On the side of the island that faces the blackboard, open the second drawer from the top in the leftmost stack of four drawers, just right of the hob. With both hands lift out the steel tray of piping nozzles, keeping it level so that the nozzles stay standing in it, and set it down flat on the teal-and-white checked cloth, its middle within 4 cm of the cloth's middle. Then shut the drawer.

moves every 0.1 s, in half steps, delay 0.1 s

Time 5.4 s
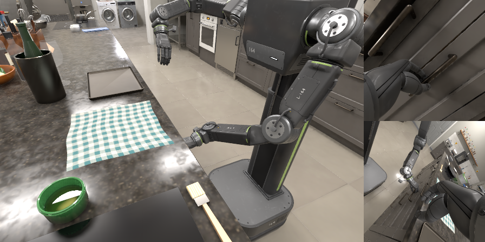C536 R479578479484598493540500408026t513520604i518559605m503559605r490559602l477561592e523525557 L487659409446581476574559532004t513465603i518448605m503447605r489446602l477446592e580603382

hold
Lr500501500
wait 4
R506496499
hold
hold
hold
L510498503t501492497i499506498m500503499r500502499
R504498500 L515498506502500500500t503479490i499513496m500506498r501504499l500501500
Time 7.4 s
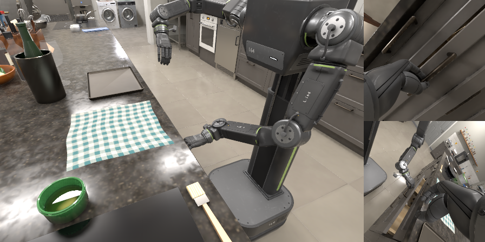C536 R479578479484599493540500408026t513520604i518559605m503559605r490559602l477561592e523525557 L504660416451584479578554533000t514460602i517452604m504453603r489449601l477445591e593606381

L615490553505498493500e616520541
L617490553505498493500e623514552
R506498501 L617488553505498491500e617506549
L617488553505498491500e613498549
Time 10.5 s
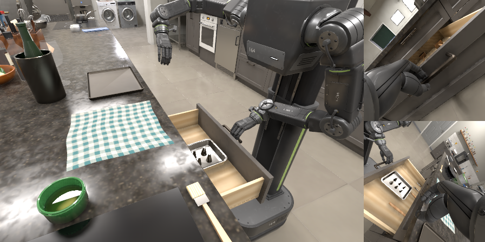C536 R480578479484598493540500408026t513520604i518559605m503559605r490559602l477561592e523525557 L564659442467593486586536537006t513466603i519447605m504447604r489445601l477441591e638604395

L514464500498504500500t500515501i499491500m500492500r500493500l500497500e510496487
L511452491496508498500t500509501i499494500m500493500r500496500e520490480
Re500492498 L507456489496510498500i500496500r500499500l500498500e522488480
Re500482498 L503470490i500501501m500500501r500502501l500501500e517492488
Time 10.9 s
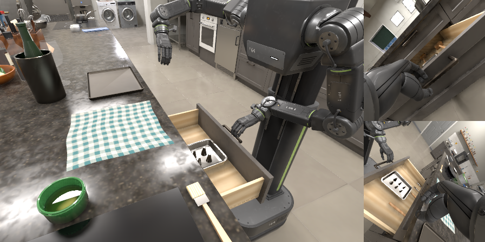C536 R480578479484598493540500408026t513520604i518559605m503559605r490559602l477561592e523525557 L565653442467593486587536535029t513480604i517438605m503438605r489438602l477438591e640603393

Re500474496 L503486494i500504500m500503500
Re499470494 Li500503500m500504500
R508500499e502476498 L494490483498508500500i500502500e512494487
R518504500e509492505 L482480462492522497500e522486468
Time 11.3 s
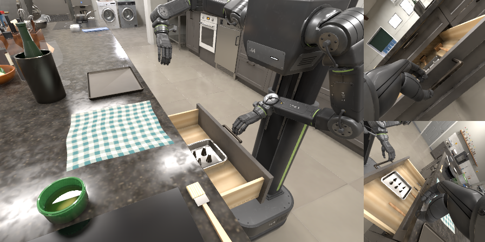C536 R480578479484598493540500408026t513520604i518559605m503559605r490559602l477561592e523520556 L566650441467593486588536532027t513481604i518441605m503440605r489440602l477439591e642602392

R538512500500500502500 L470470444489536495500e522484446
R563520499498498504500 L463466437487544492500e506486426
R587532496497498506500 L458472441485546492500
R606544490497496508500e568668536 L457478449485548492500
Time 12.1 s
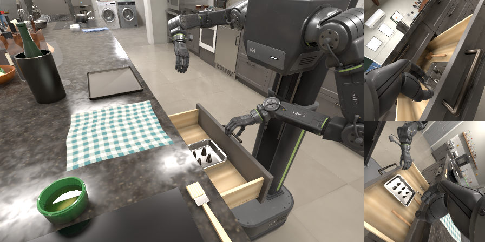C536 R503592474478597491542501409026t513520604i518559605m503559605r490559602l477561592e535547563 L553644426469594487594529483027t513481604i518441605m503441605r489440602l477439591e636599370

R528580451 L465496472489536495500
R518586446498500502500 L465498474489536495500
R515596437498498502500 L461496471489540493500
R516606427498498504500 L457496467487544492500
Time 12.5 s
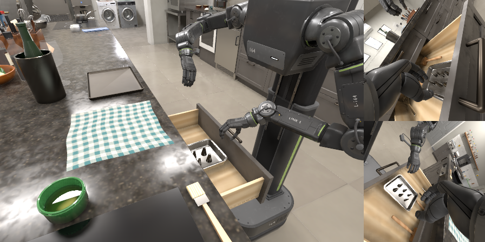C536 R506604467478597490542500409026t513520604i518559605m503559605r490559602l477561592e533560558 L547644422469594487590525465027t513481604i518441605m503441605r489440602l477439591e628597360

R517612421498498504500 L456494465487546492500
R517614421497498506500 L454496463487548492500
R517616423 L454496463487548490500
R516618425 L454494463485548490500
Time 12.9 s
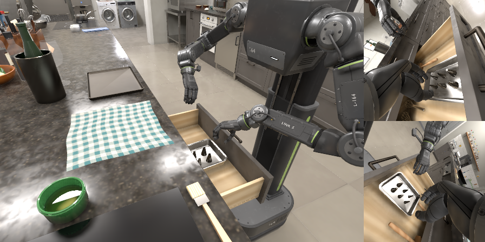C536 R508622455476596488543500410026t513520604i518559605m503559605r490559602l477561592e535579546 L540644417470594487579517442027t513481604i518441605m503441605r489440602l477439591e615592349

R516620429500498504500 L454494465485548490500e406444437
R514620443 L454496465485548490500e406440443
R511618459500500504500 L454498465485548490500e405436449
R507614477 L457514467487544490500e413444464
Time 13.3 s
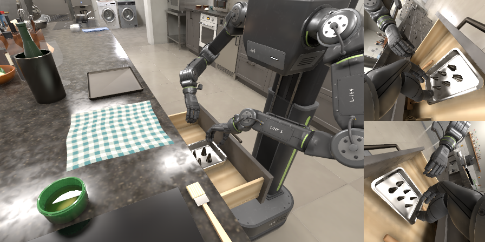C536 R509643443475596488544500410026t513520604i518559605m503559605r490559602l477561592e539591535 L532643411471595487559507420027t513481604i518441605m503441605r489440602l477439591e601584340

R505608491 L463542472489538493500e422460481
R504590498 L472570479493528495500e441484501
R502566502 L483588486
R502540502 L493582493
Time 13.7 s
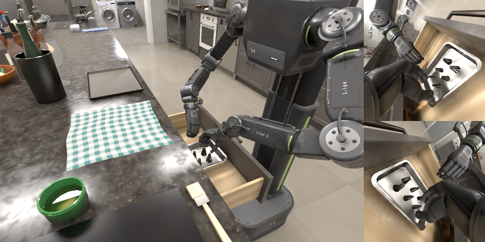C536 R510657442474596488543500410026t513520604i518559605m503559605r490559602l477561592e541596530 L527650407472595487545501411027t513481604i518441605m503441605r489440602l477439591e591580339

L500566498
R502508502 L502544500
hold
hold
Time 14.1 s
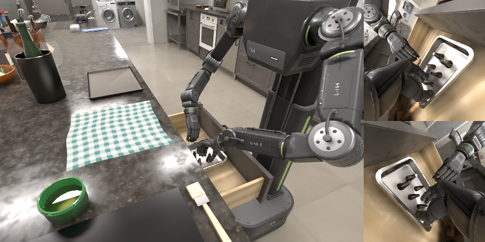C536 R510661442474596488543500410026t513520604i518559605m503559605r490559602l477561592e542596530 L526661407472595487543501410027t513481604i518441605m503441605r489440602l477439591e590583342

hold
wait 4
R500500500 L504498500
R498500502
hold
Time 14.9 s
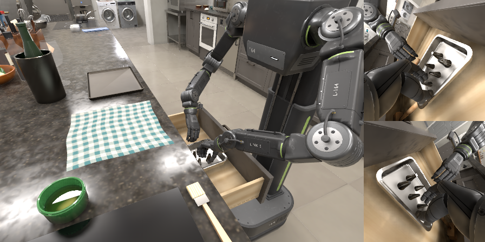C536 R510661442474596488543500410026t513520604i518559605m503559605r490559602l477561592e542596530 L526661407472595487543500410027t513481604i518441605m503441605r489440602l477439591e590583342

hold
hold
R502500500 L502500502
R502510500 L502510502
R504522500 L502524502
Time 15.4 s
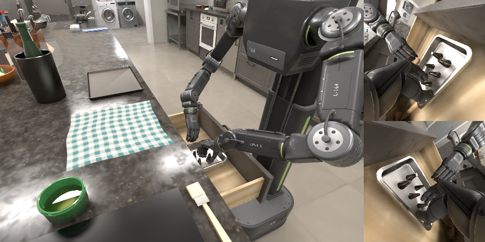C536 R510662442474596488543500410026t513520604i518559605m503559605r490559602l477561592e542596529 L526662407472595487543501410027t513481604i518441605m503441605r489440602l477439591e590583343

R504540500 L502542500
R502554502 L502554500
R502560502 L502560500
R502558502 L502558502
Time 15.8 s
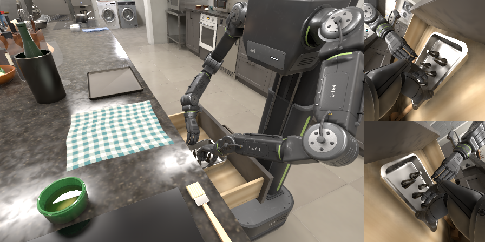C536 R510669442474596488543500410026t513520604i518559605m503559605r490559602l477561592e542598527 L526669407472595487543501410027t513481604i518441605m503441605r489440602l477439591e589586346

R502550500 L502550500
R502540500 L502538500
R504526500 L502524500
hold
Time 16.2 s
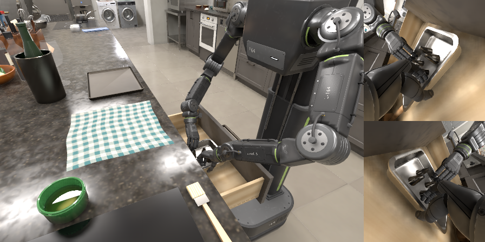C536 R510676442474596488543500410026t513520604i518559605m503559605r490559602l477561592e542599524 L526676407472595487543501410027t513481604i518441605m503441605r489440602l477439591e589589349

R502504500
Rt500502500i500497500m500498501r500497500l500497500 Lt500497500i500503500m500502500r500504500l500503500
Rt500505500i500495500m500496501r500495500l500495500 Lt500495500i500505500m500504500r500506500l500505500
Ri500495500m500496500r500495500l500495500 L500500500i500505500r500506500l500505500
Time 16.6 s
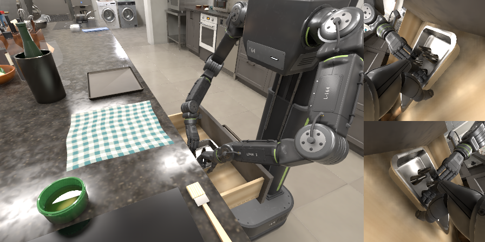C536 R510677442474596488543500410023t513521604i518556605m503558606r490557602l477558592e542600523 L526677407472595487543501410023t513478605i518444605m503443605r489443603l477442591e589590349

Rt500504500i500494500m500494500r500494500l500495500 Lt500495500i500505500m500504500r500506500l500505500
Rt500504500i500494500m500494500r500495500l500495500 Lt500496500i500505500m500504500r500506500l500505500
Rt500504500i500494500m500495500r500494500l500494500 Lt500496500i500505500m500504500r500506500l500505500
Rt500504500i500494500m500494500r500494500l500494500 Lt500496500i500505500m500504500r500506500l500504500
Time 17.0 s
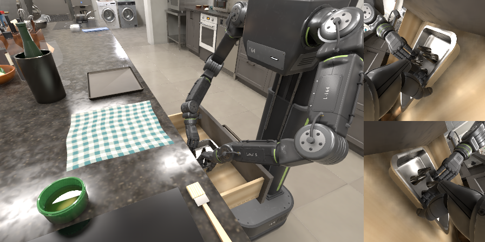C536 R510677442474596488543500410010t513527604i518549606m503550605r490549602l476551592e542600523 L526677407472595487543500410011t513473605i518450605m503448605r489452603l477448591e588590350

Rt500504500i500494500m500494500r500494500l500494500 Lt500496500i500506500m500504500r500506499l500504500
Rt500504500i500494500m500495500r500494500l500494500 Lt499495500i500506500m500504500r500506499l500504500
Rt500504500m500494499 Lt499495500i500506500m500504500l500504500
Rt500504500i500498499l501497500 Lt500495500i500501499m500504500r501501500l500505500
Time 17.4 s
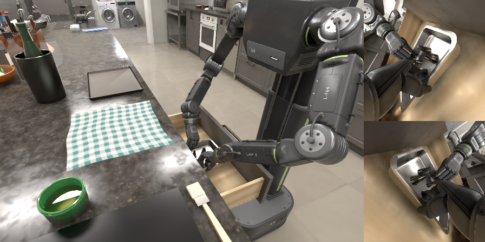C536 R510677442474596488543500410001t513531605i518545606m503545606r489544603l476545592e543600523 L526677407472595487543501410003t512468605i518455606m504452605r489456603l477452592e588590350

Rt500502500i500498499m500499500 Lt500496500m500505500
Rt500506498i499494498m500499499r500498499l501495500 Lt500500499m500505500
Rt501512495i499492497m500497498r500497499 L502500500t500495498i500506499m500500499r500502499l500504500
Rt501515493i499490496m500496497 Lt501489496i499509498m500501498r500503499
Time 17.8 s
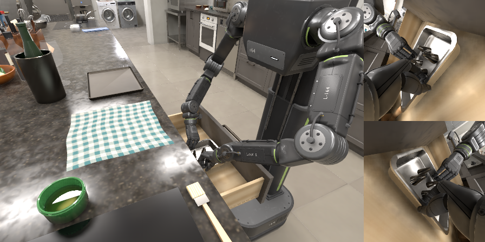C536 R510677442474596488543500410000t513532605i517543606m503544605r489543603l477541592e542600523 L526677407472595487543501410001t512468605i518454606m503455606r490455603l477456592e588590350

Rr501497499 Lt502483494i499511497m500502498
Rt501514495m501497499r501496498 Lm500504498
Ri499492497 Lt502485494r501504498
Rr500497499 Li499511495
hold
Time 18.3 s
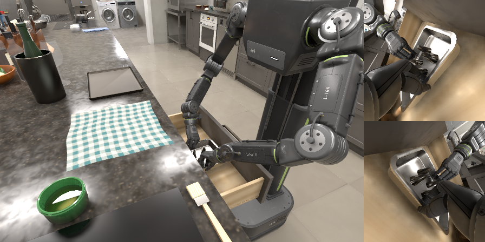C536 R510677442474596488543500410000t513531604i517542605m504543605r489542602l477539592e543600523 L526677407472595487543501410000t513466604i518455606m503455605r490456603l477459592e588590350

hold
R500492502 L502492500
R500482502 L502482500
R502464502 L504464500
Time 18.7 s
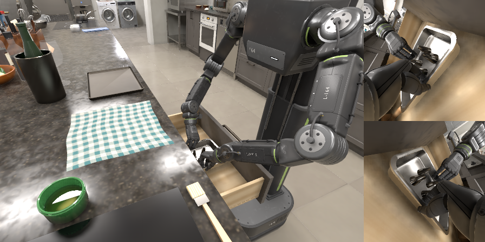C536 R510676442474596488543500410000t513532604i517542605m504543605r489542603l477539592e542599524 L526676407472595487543500410000t513466604i518455606m503455605r490456602l477459592e589589349

R502446502 L504446500
R504426504t502515494r501496498e502486532 L506426501
R506410505 L506408501
R506396505 L506396501
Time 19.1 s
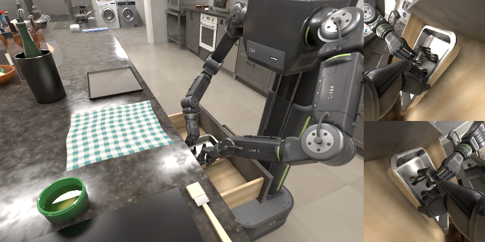C536 R511664442474596488543500410000t513532604i517543606m504543605r489542603l477539592e543597528 L527664407472595487543500410000t513466604i518455606m503455605r490455603l477459592e590586345

R507388505 L508390503
R507382505 L510384503
R511378507 L511378505
R511374507 L513374506t501486495r500503498
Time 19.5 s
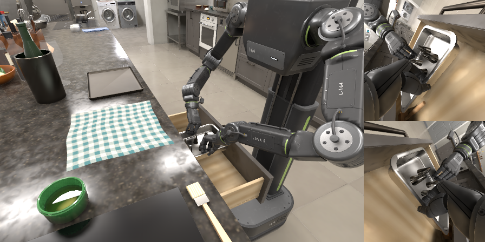C536 R511648443474596488543500410000t513532604i517543606m504543605r489542603l477539592e541593534 L528649408472595487543501410000t513466604i518455606m503454605r490455603l477459592e592579338

R513372508 L515372506e496446463
R511372505 L512370503e492444467
R507372505 L508370501
R504370502e467476504 L504372500500502500500
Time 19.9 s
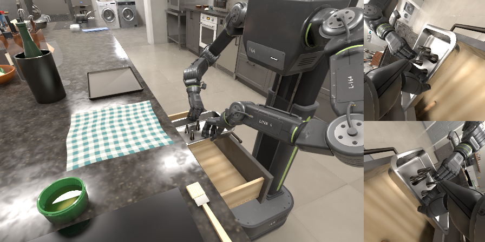C536 R513626443474596488543500410000t513532604i517543606m504543605r489542603l477539592e537588538 L529626409472595487543501410000t513466605i518455606m503454605r489455602l477459592e591571333

R500370500e458476499 L500372498
R496370498500502500500e438460499 L498372498
R492372497e415436500 L493372493
R481376492e402418497 L481378488
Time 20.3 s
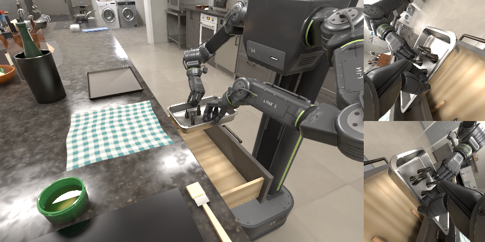C536 R512608443473596488543500410000t513532604i517542605m504543605r489542603l477539592e528583538 L529608408471595487543501410000t513466605i518455606m503454605r489455602l477459592e589562329

R466386484e401414487 L466386482498502498500r501502499
R439412471e411426472 L439412469
R414440460500502500500e424446457 L414440458
R395466452e440470445 L395468450
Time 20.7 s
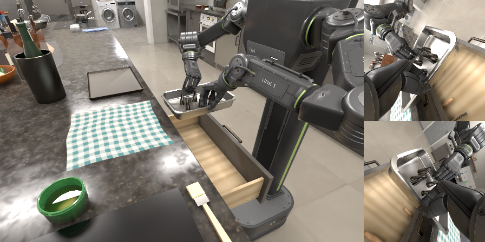C536 R504594439474596488543501409000t513532604i517543606m504543605r489542603l477539592e514571535 L521594404472595487542499409000t513465605i518455606m503454605r490455602l477459592e583553328

R387484447498502500500e446478440 L385484445
R383492447e451478436 L382494444502500502500
R381496446e454482430 L382498442
R381496446500502502500 L382500444500502502500
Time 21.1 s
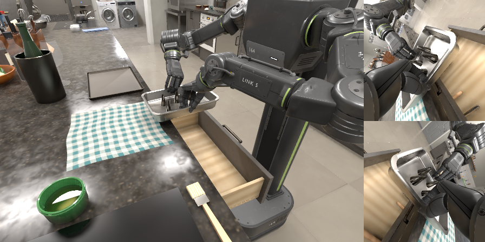C536 R484592430474596488542500409000t513532604i517543605m504543605r489542603l477539592e506568525 L500592395473595488541500409000t513466605i518455606m503454605r490455602l477459592e577550330

R382498444 L380500442
R382498444 L380500442
R383500445e464472413 L380500442
R383498445e464462409 L382500442500500504500
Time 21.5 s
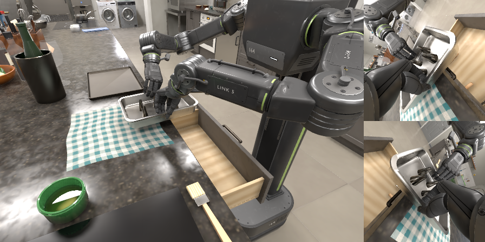C536 R467593422475596488542500409000t513532604i517542605m504543605r489542603l477539592e500566511 L483593387473595488540500409000t513466605i518455606m503454605r490455602l477459592e567550335

R383498447498504502500t501515494i500493497r501495498 L382500444m501504498r500501500
R387496449 L385500445
R393496452 L393500450
R408496457500502504500 L410500456
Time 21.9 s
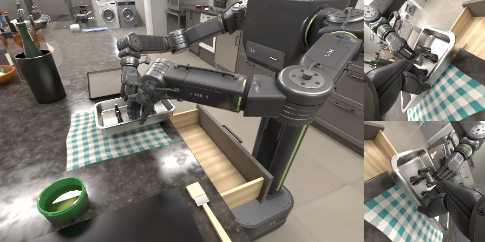C536 R448593414475596488541499409000t513532604i517542605m504543605r489542603l477539592e495560496 L464593379472595488540500408000t513466605i518455606m504454605r490455602l477459592e555550345

R425498465 L428500464498500502500
R448496476 L449500474
R468496484 L466500482
R483496492 L483500490
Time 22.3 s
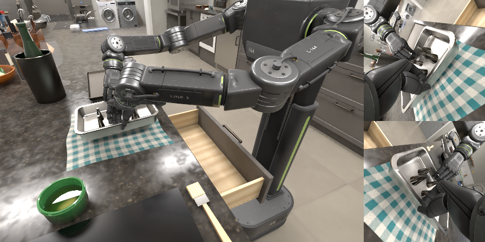C536 R438593409474596488541500409000t513531604i517542605m504543605r489541603l477539592e494555483 L453593374472595488540500408000t513466605i518455606m504454605r490455602l477459592e547549354

hold
hold
hold
Ri500494498m499499499r502494497
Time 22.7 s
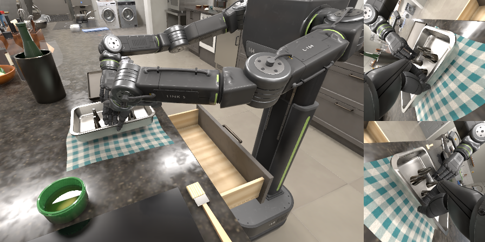C536 R437593409473596488541500409000t513531604i518542605m504543605r489541603l477539592e494554481 L452593373472595488540500408000t513465605i518455606m504454605r490455602l477459592e546548356

hold
hold
R504502502 L504504500
R504508502 L504510500
R504516502 L504520500500500502500
